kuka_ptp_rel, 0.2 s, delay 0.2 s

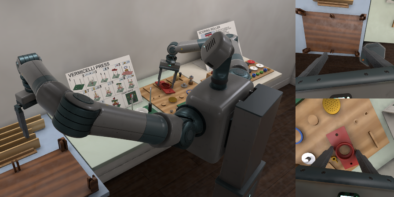R joints 94 62 -108 89 -81 68 -98, 623 -451 38, 6 15 -99, 84 53 13, 83. L joints -16 123 21 97 122 -88 17, 501 519 341, 0 0 -100, 0 -100 0, 128. Torso joints 676. Base. Camera -373 969 1080, 52 -65 -56, -77 -64 3

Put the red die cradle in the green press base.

R: PTP_REL {A1 0.01, A2 -0.03, A3 0.02, A4 -0.05, A5 0.06, A6 0.05, A7 -0.03}
R: GRIP(56.0)
